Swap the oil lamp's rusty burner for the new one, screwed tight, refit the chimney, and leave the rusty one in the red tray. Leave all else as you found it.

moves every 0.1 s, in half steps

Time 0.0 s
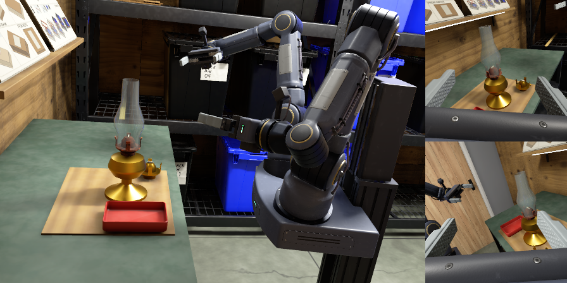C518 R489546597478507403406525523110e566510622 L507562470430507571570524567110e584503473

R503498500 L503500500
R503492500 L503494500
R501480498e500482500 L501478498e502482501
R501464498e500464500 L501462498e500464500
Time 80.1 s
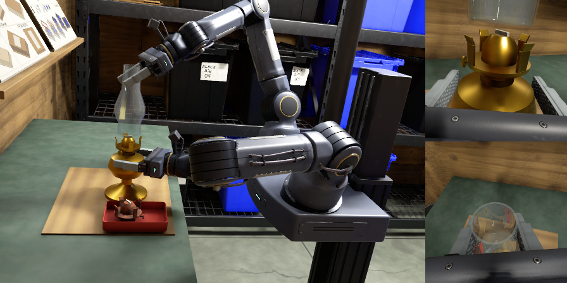C518 R442555515426556462454500589046e531499598 L444610520402503520520500598099e506574438

hold
R500498503
hold
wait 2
R504512501
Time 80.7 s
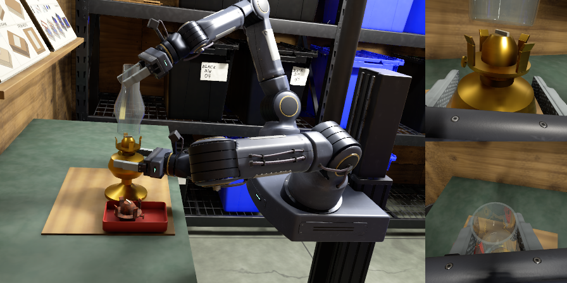C518 R442555516426556462454500589046e531499598 L444610520402503520520500598099e506574438

R506526499
R504536498
R503536500
R502530501
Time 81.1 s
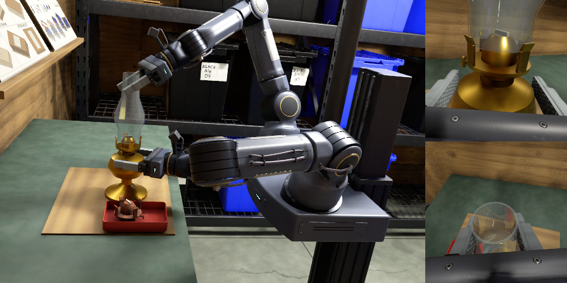C518 R442562516426556462454500589046e529500596 L444610520402503520520500598099e506574438

R503522500
R503512500
hold
hold
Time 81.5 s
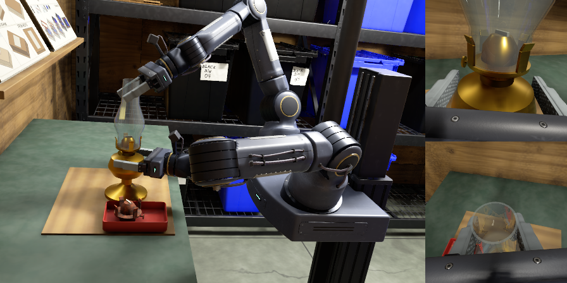C518 R442565516426555462454500589046e528500596 L444610520402503520520500598099e506574438

R503502500498500499528 L503500500500498500514
hold
hold
hold
L502496501500500500500
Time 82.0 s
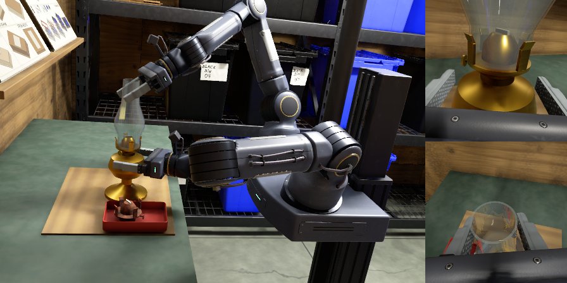C518 R442565516426556462454500589062e528500595 L444610519402503519519500598110e506574438

R502498501500500500500
R505494504 L506496499
R515488507 L521496496
R530478514500500500506 L538496492
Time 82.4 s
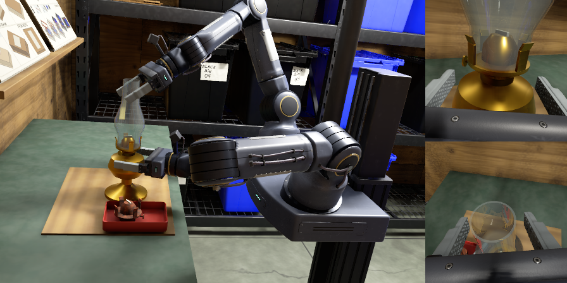C518 R443565516426556462454500589074e529500596 L445610519402504520520500598110e506574437

R548464524 L554494490
R562450532500500500527 L566492489
R567444534 L578486486
R565444535500500500520 L586482483
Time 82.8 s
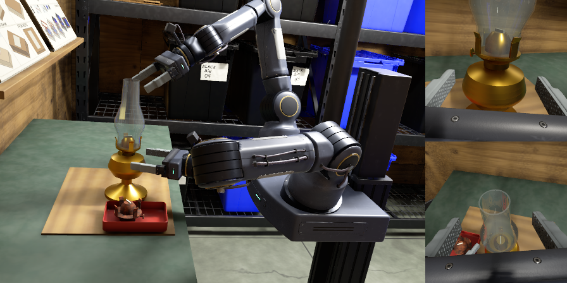C518 R453557521426556462454500589097e544496603 L456609517402504520520500598110e508573435

R553458527 L574484485e507510488
R535472518 L552490490
R516486508 L527496496
L510498498
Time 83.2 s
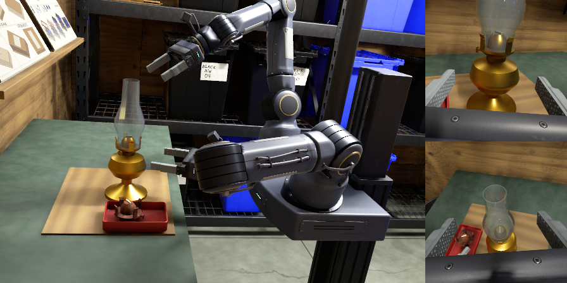C518 R463549526426556462454500589110e554495607 L470606514402504520520500598110e509575433

hold
hold
hold
hold
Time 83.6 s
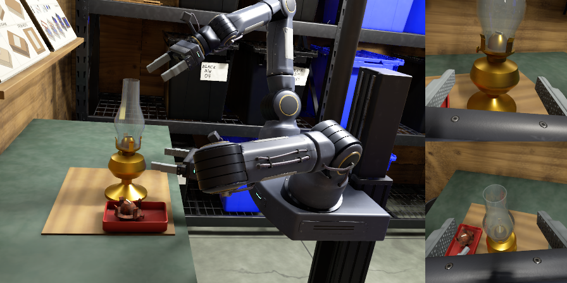C518 R463549526426556462454500589110e554495607 L470606514402504520520500598110e509575433

hold
hold
hold
hold
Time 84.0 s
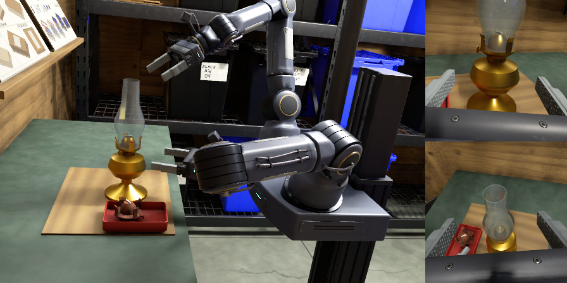C518 R463549526426556462454500589110e554495607 L470606514402503520520500598110e509575433

done
